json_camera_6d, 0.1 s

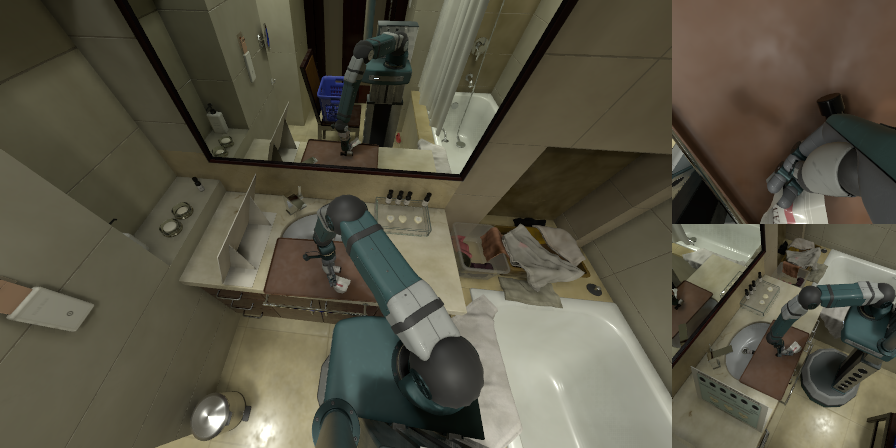R -15 260 969, 25 97 -7, -1 7 100, 0, tips 12 74 111, 20 48 121, 5 43 119. Base. Head 8 55. Camera 1755, 0 -58 -82
{"arm": {"position": [-0.015, 0.260, 0.969], "rotation": [-0.969, 0.246, -0.024, -0.006, 0.073, 0.997], "gripper": 0.000, "thumb": [0.012, 0.074, 0.111], "index": [0.020, 0.048, 0.121], "middle": [0.005, 0.043, 0.119]}, "base": [0.000, 0.000, 0.000], "head": [0.140, 0.959]}

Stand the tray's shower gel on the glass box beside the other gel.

{"arm": {"position": [0.004, 0.269, 0.976], "rotation": [-0.962, 0.270, -0.042, 0.009, 0.184, 0.983], "gripper": 0.000, "thumb": [0.019, 0.081, 0.107], "index": [0.020, 0.037, 0.115], "middle": [0.005, 0.045, 0.120]}, "base": [0.000, 0.000, 0.000], "head": [0.140, 0.957]}
